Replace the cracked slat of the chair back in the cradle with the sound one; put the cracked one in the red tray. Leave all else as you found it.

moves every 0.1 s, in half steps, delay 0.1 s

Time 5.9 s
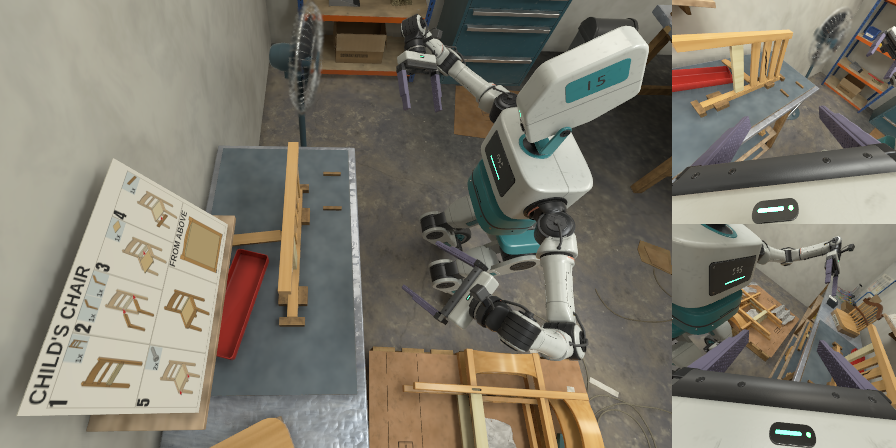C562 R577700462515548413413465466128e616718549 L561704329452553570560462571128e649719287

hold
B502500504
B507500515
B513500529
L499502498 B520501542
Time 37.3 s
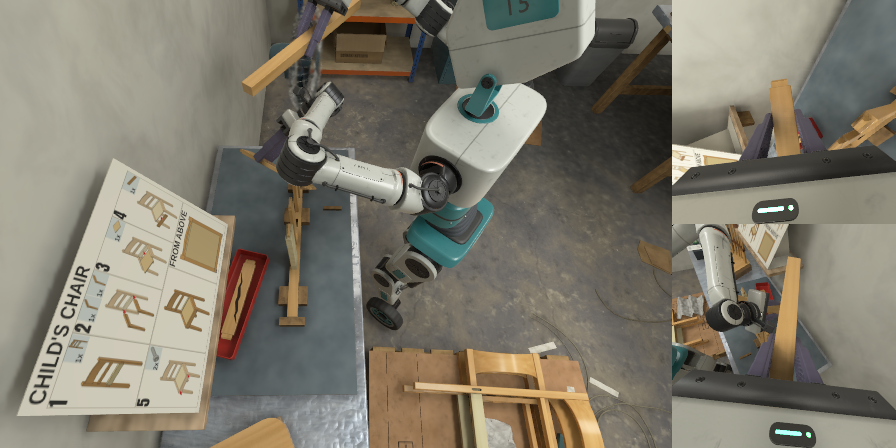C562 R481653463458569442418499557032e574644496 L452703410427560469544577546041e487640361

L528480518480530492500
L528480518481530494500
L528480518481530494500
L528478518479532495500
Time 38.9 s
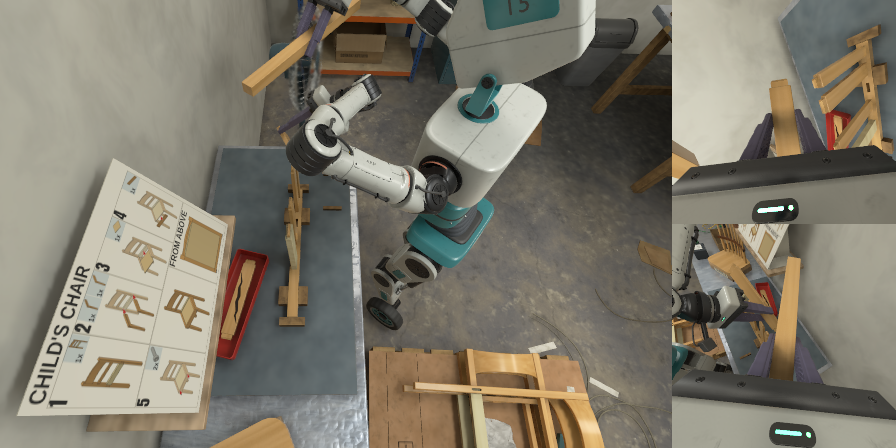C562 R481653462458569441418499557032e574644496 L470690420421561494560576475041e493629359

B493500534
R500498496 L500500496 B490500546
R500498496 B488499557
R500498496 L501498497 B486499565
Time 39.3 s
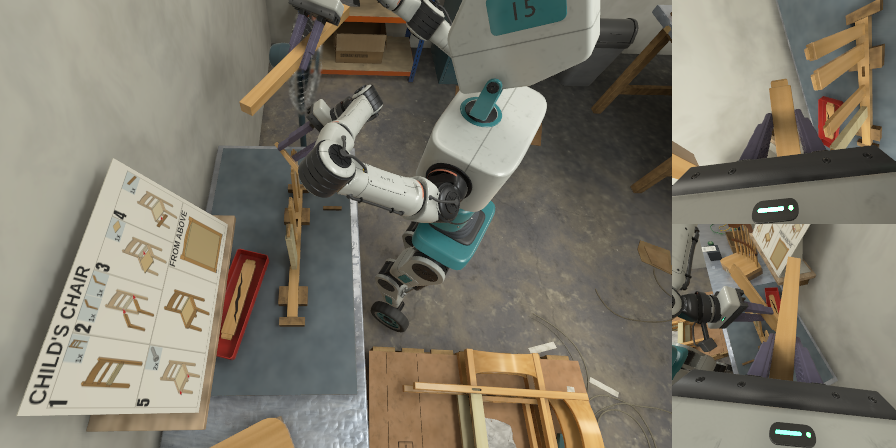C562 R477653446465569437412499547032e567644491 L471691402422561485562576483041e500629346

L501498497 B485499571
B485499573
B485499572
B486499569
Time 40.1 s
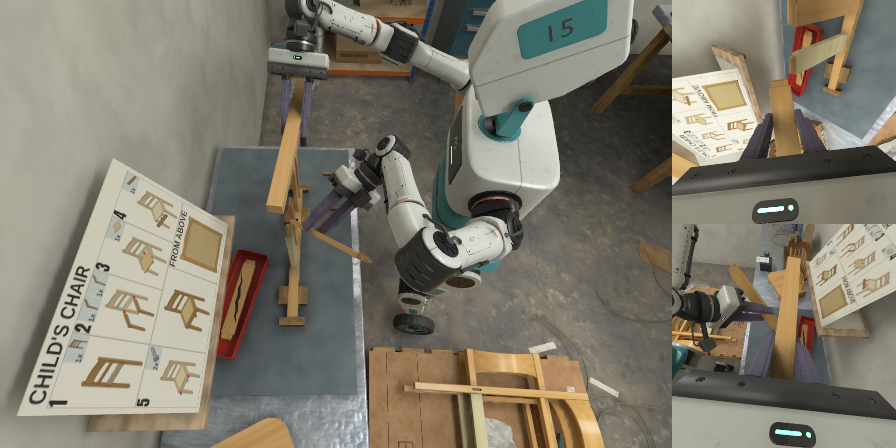C562 R481653386493570429400499509032e545644462 L492690344434561456564576508041e541629303

R500498504 B496500517
R498498507 L498500505
hold
hold
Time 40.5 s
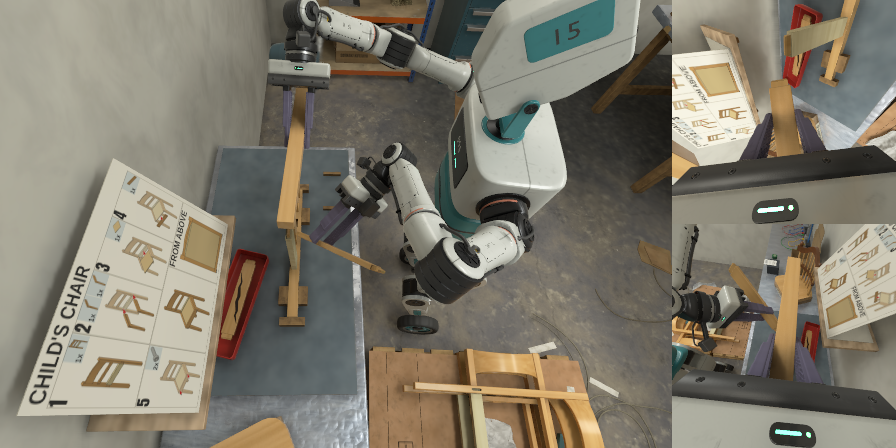C562 R483653380496570428400499505032e543644458 L496690338436560453564576511041e549629298

hold
hold
hold
hold
L499512509495506498500
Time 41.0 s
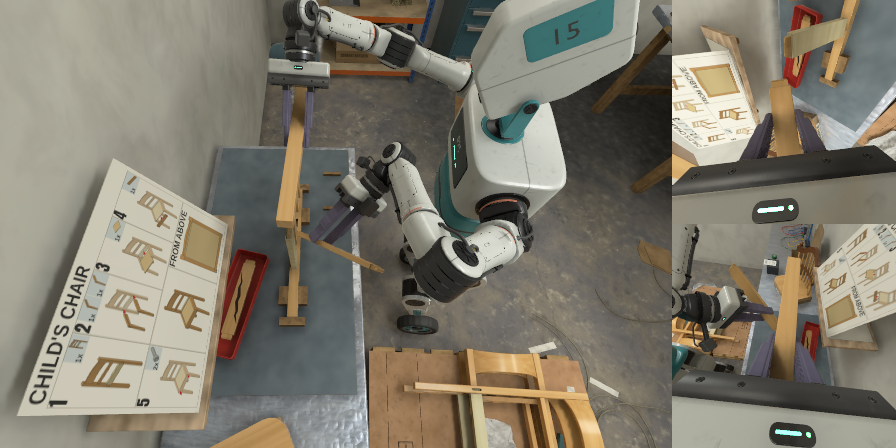C562 R482653380496569428400499505032e543644458 L496690338436561453564576511041e548629298

L497524516490514495500
L494536525485522493500
L495544532482528492500
L493548534481530490500
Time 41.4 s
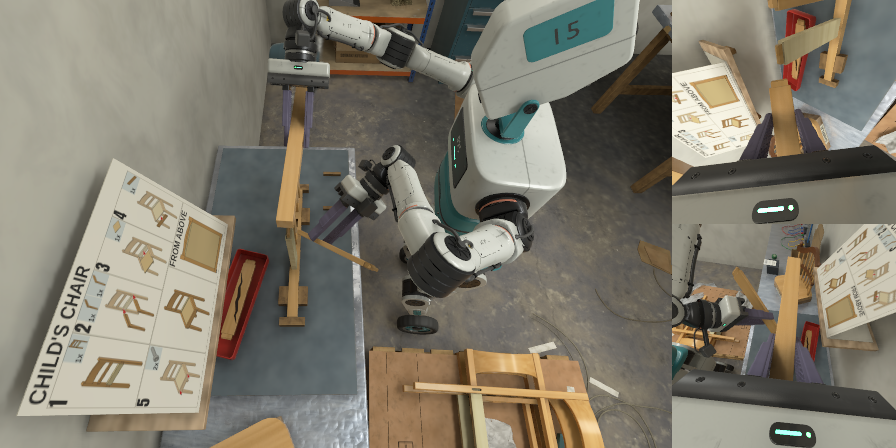C562 R482653380496570428400499505032e543644458 L495695342433559455567575500041e545630301

L493548534481530490500
L493550534481528490500
L495550534481528490500
L496550536481530490500
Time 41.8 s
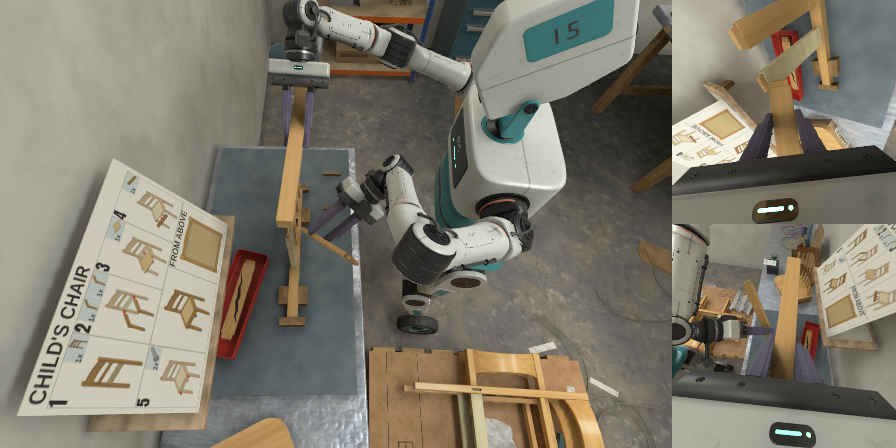C562 R482653380496570428400499505032e543644458 L493706349428558462569568474041e540633308

L496550536481530490500e480510533
L493548534481530490500e483510534
L493548534481530490500
L495550534482528492500
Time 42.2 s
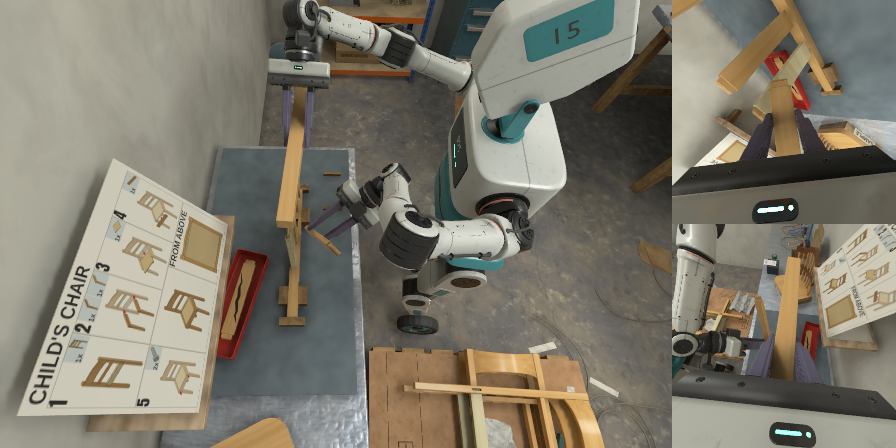C562 R482653380496570428400499505032e543644458 L492717357425558470565557449041e535636315

L496550536480528492500
L496548540478530493500
L496546542478530493500
L496544542479528495500
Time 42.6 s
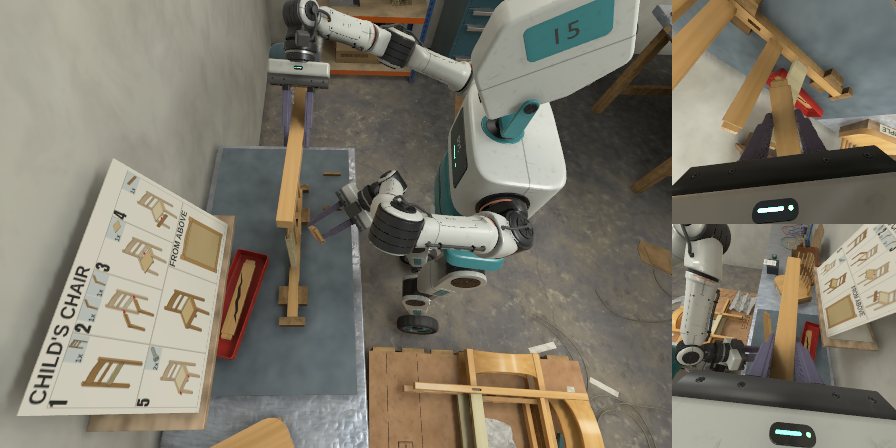C562 R482653380496570428400499505032e543644458 L491728365422559478554544428041e531640324

L496542546478528499500
L497540550477528502500
L498538552477528502500
L498536552478526504500
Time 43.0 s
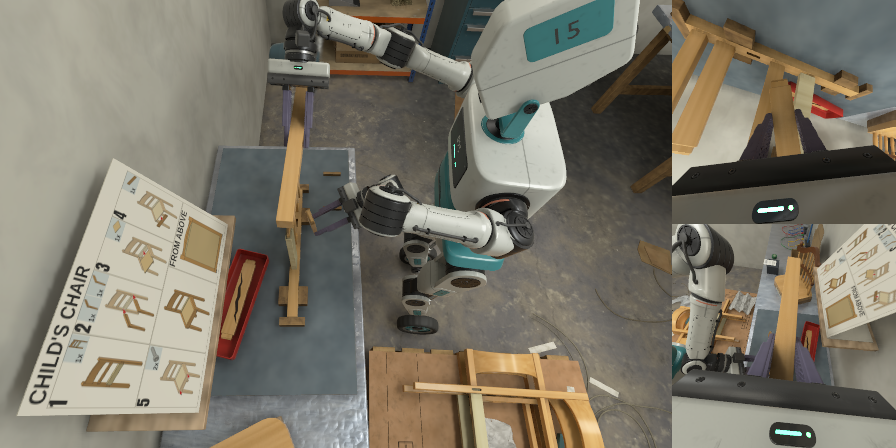C562 R482653380496570428400499505032e543644458 L490738375419556485537529412041e528646336

L498534554476526505500
L497534556477526506500
L495532557479526506500
L487532552479524506500
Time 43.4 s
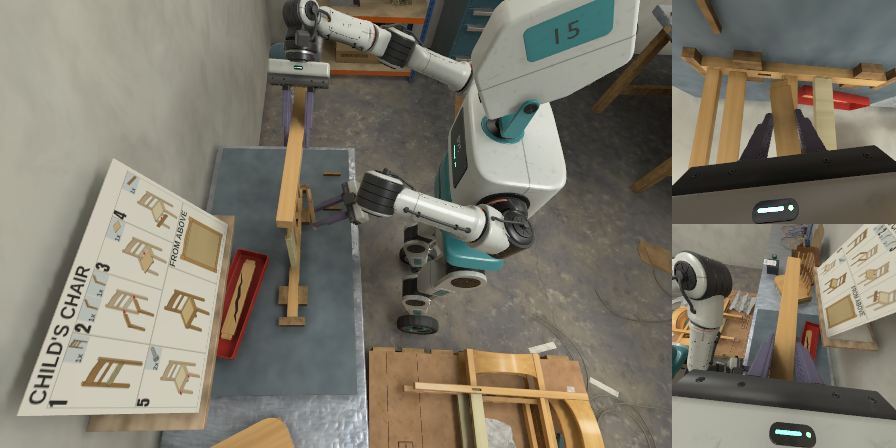C562 R482653380496570428400499505032e543644458 L490746387414551492517513402041e527653350

L472530546482522504500e498540524
L455526527488514502500e492536496
L441518509496506501500
L445512501e492520479
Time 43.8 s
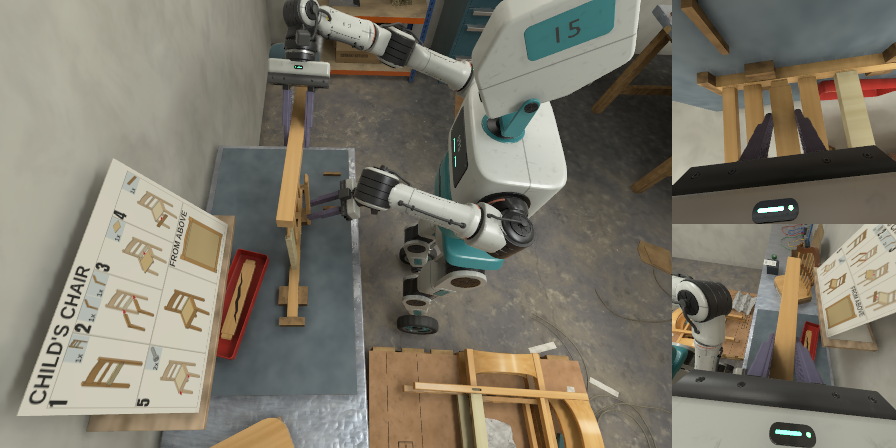C562 R482653380496569428400499505032e543644458 L484753397412547498502500400041e527660357

L457506499e491522469
L476502498e494514479
Le498504490
L500498500
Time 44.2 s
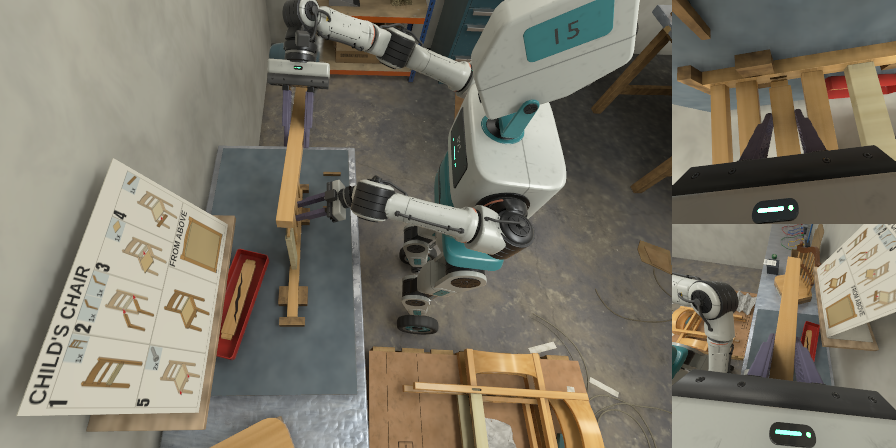C562 R482653380496570428400499505032e543644458 L474755397412547499502500400041e526664352

hold
L500500500
L500508500498500501500
L500516500
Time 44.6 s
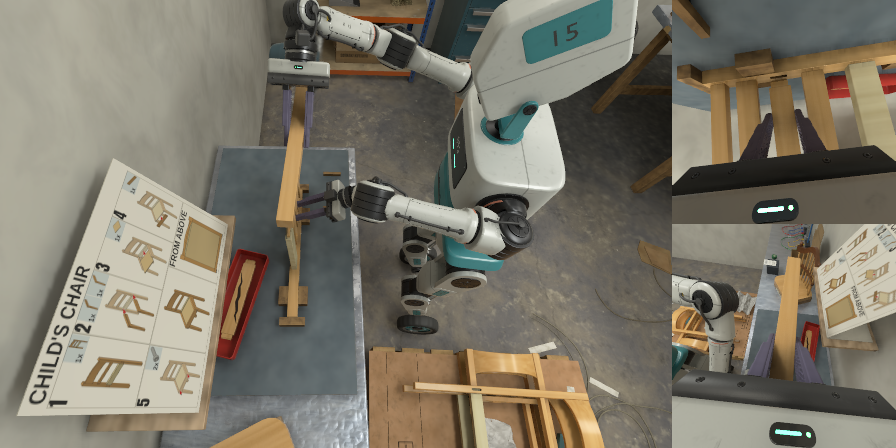C562 R482653380496569428400499505032e544644457 L474755397412547499502500400041e526664352

L500518500
L500518500
L503518501
L500516500
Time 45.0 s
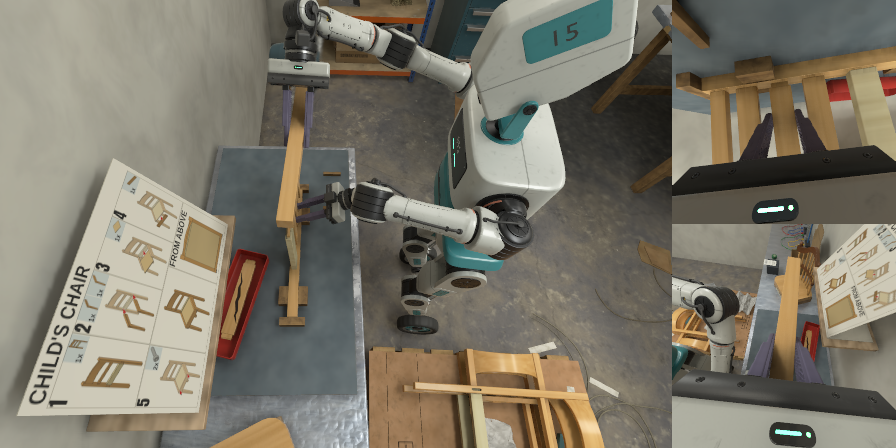C562 R482653380496569428400499505032e544644457 L474758397412547499501500400041e526667353

L500510500
hold
hold
hold
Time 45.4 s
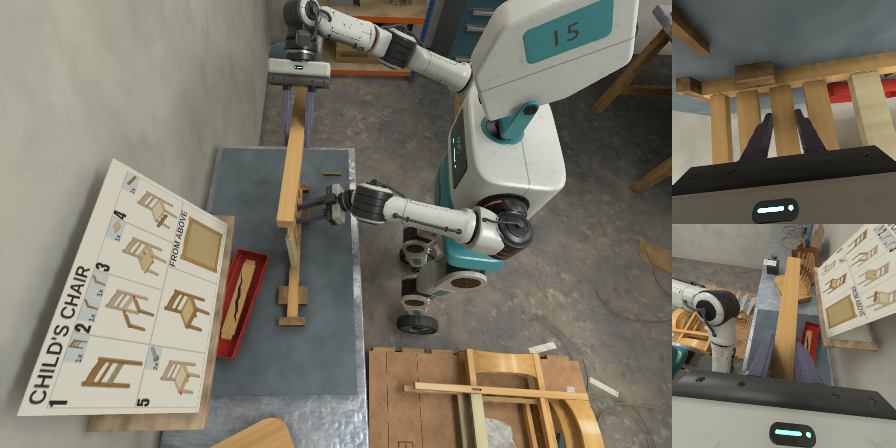C562 R482653380496569428400499505032e544644457 L474760397411546499502500400041e526669353

L502506499499500498513
hold
hold
hold
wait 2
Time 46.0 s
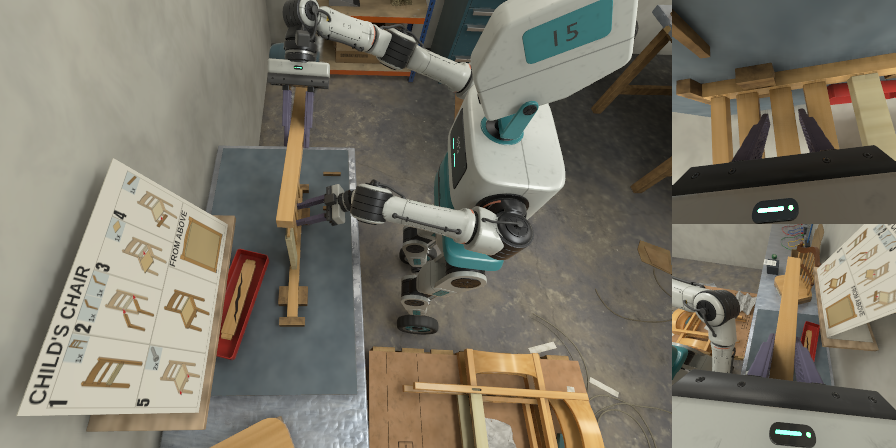C562 R482653380496569428400499505032e544644457 L474761397412547498502500400054e526669353

R501510497 L511496500
R497532491 L532494501
R493556486500498500500 L550492503
R491576482 L558490502501500497500
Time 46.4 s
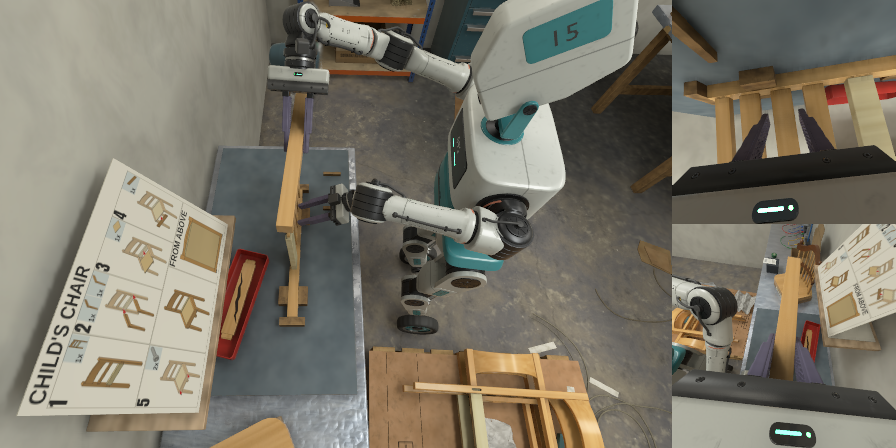C562 R482658379496570428400499504032e543646458 L479760397412547499501500400054e526669354

R492588477 L568488505501500491500
R488594474499498498500 L580486509500498483500
R487594475499496498500 L577486508499498481500
R486594473500496500500 L560490506499498485500
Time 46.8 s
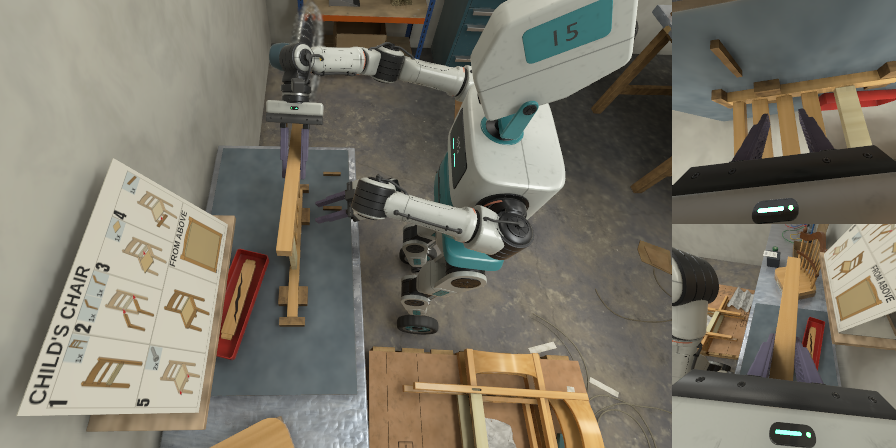C562 R479678373498569428400499503032e540658460 L495757398416555498502500400054e526666355

R483592472 L537494503499498492500
R481590473500496500500
R484584478
R487572483502498499500
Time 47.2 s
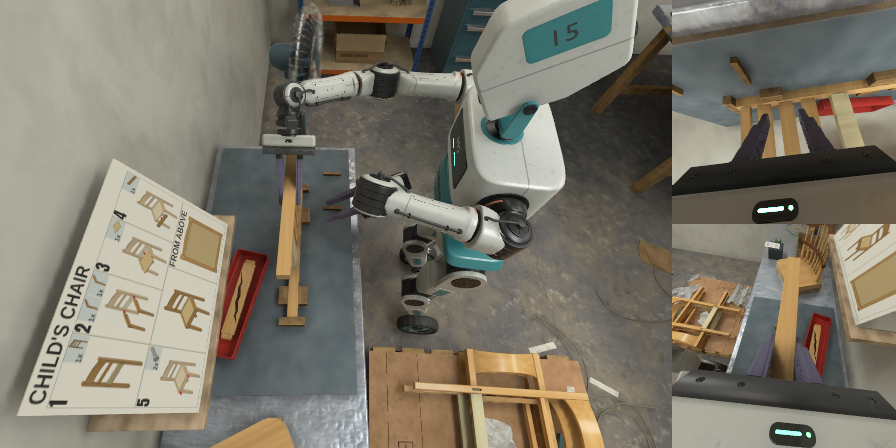C562 R476698367500569428400500499032e538668455 L501756399419559498503499400054e527664355

R493558492 L500500500
R497546497
R500530500
R500510500
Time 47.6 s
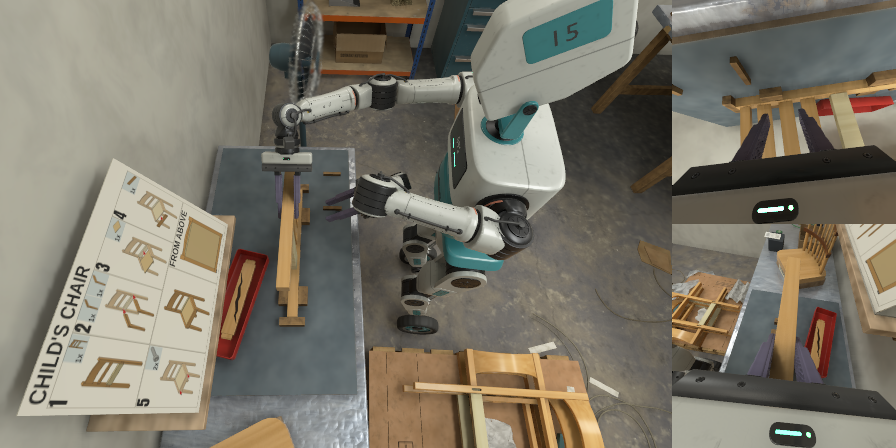C562 R474711366501570428400500499032e538674451 L501756399419559497503499400054e527664355

R500500500
hold
hold
R502506499
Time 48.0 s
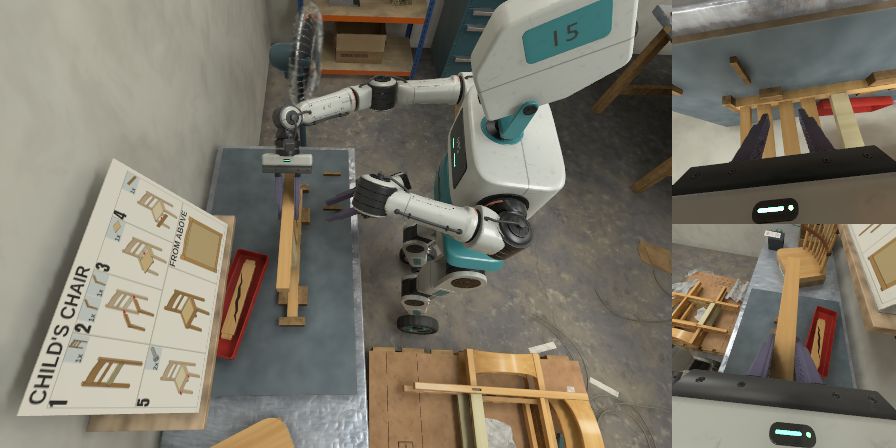C562 R474712366501570428400500499032e538675451 L501756399419559497503499400054e527664355

R502514499
R501518502
R501516502
R500516500
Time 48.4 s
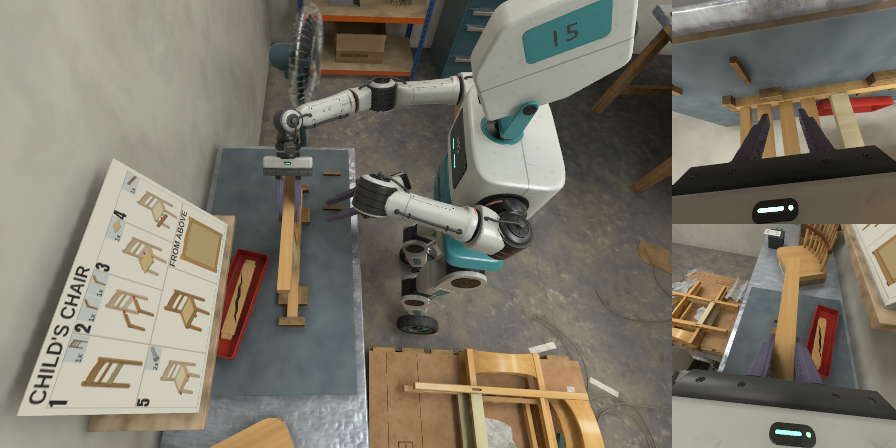C562 R474715366501570428400500499032e538677451 L501756399419559497503499400054e527664355

R500516500
R500510500
hold
hold
R500504500500500500532
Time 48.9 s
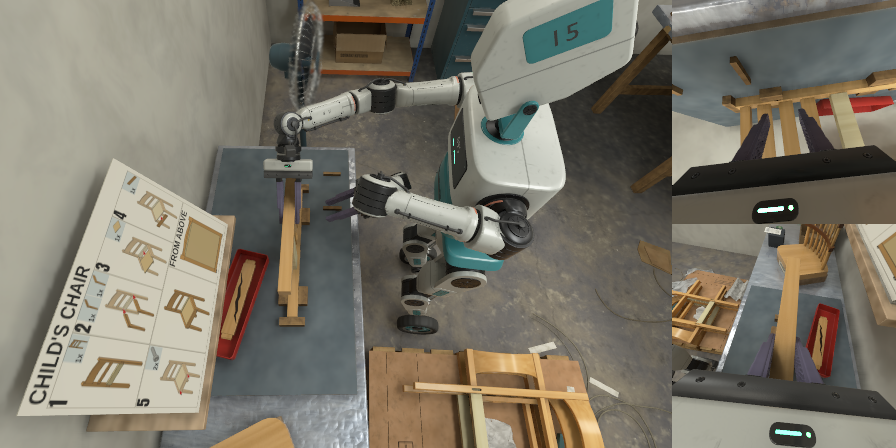C562 R474717365501570428400500499032e539678451 L501756399419559497503499400054e527664355

hold
hold
hold
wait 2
R500488504
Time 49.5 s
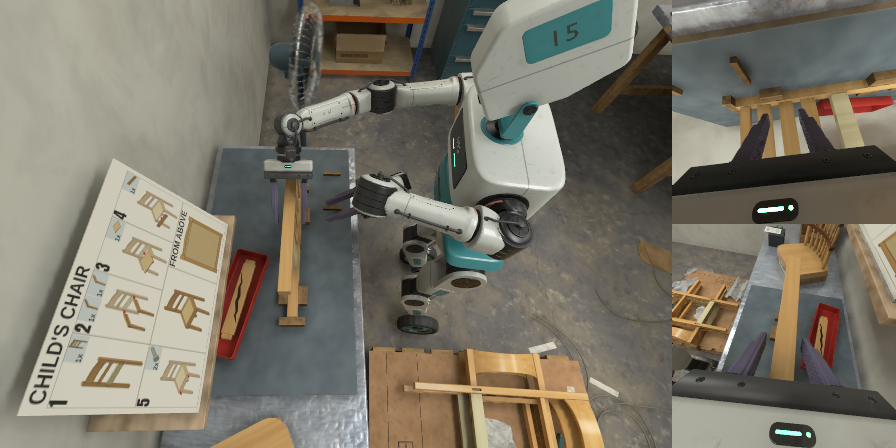C562 R474718365501570428400500499064e539678451 L501756399419559497503499400054e527664355

R500470513
R502452518500500500540
R506442523500500500540
R515432524500500500540
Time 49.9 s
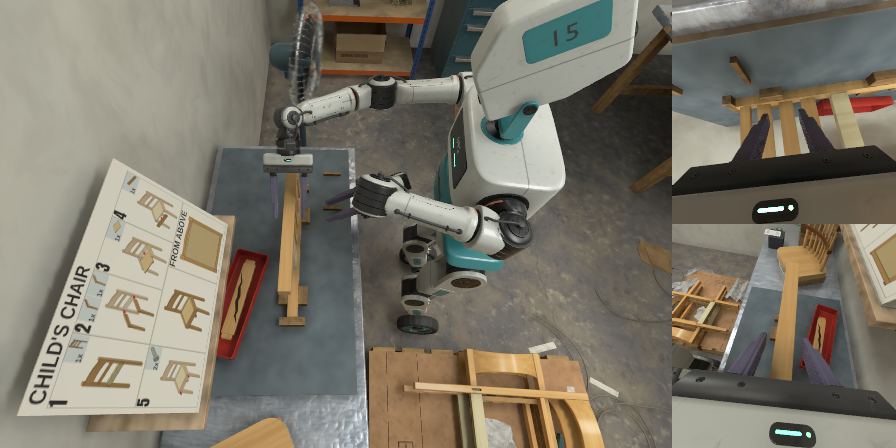C562 R474712368501570428400500499064e538676454 L501756399419559497503499400054e527664355

R529426526499500498540
R537426525499500498540
R539430524500500500526
R535442519
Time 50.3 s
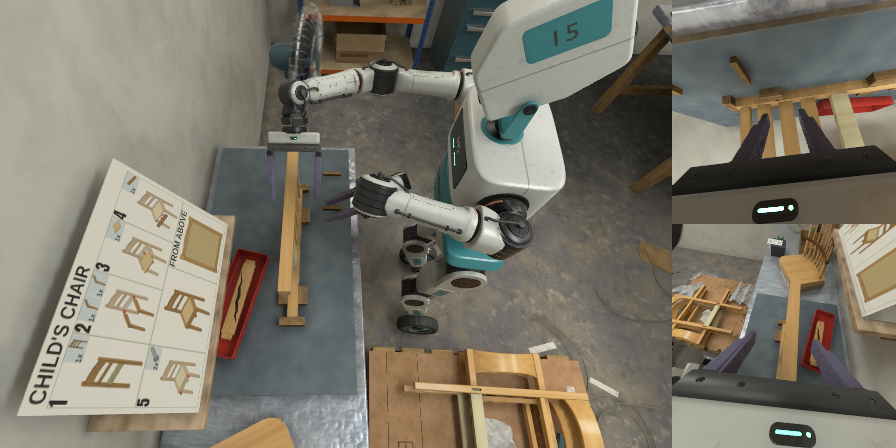C562 R480696373500569428400500499107e539670464 L501756399419559497503499400054e527664355

R526458514
R515474507
hold
hold
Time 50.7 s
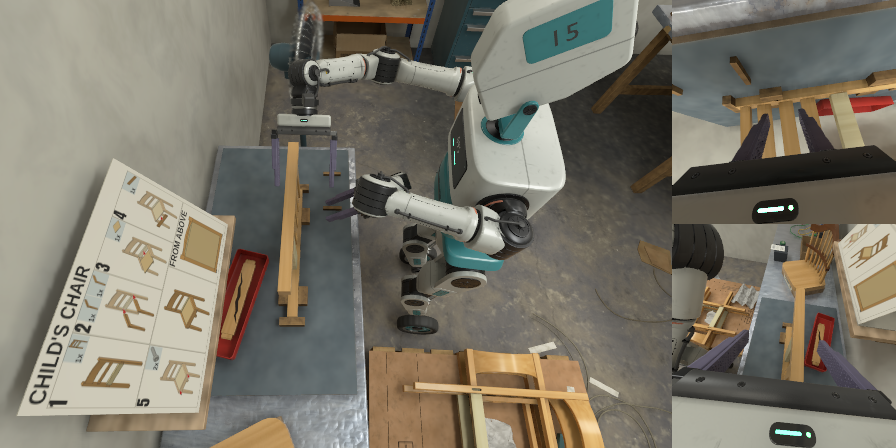C562 R486686376500570428400500499128e540666470 L501756399419559497503499400054e527664355

hold
hold
hold
hold
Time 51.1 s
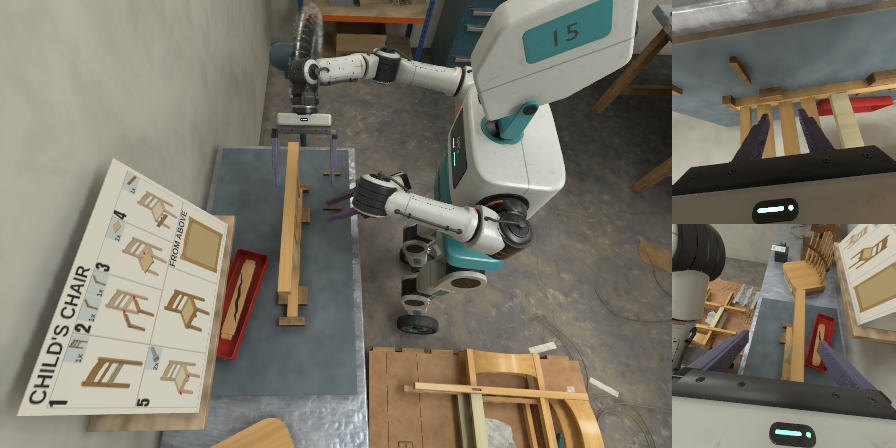C562 R486686376500569428400500499128e540666470 L501756399419559497503499400054e527664355

hold
hold
hold
hold
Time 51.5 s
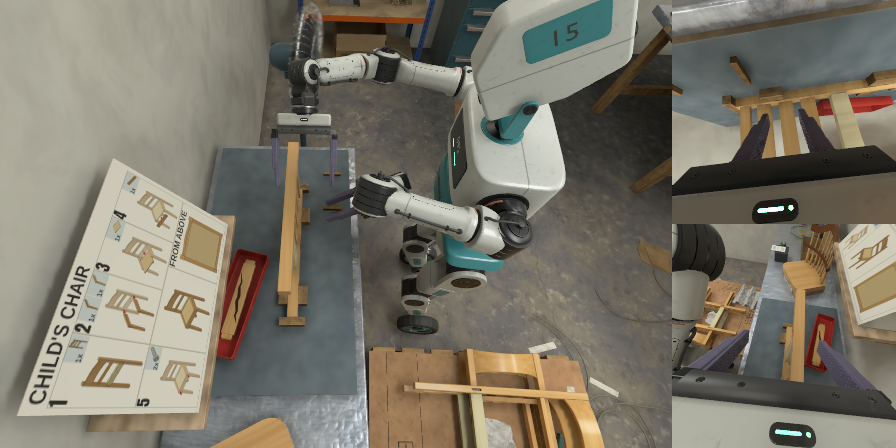C562 R486686376501569428400500499128e540666469 L501756399419559497503499400054e527664355

done
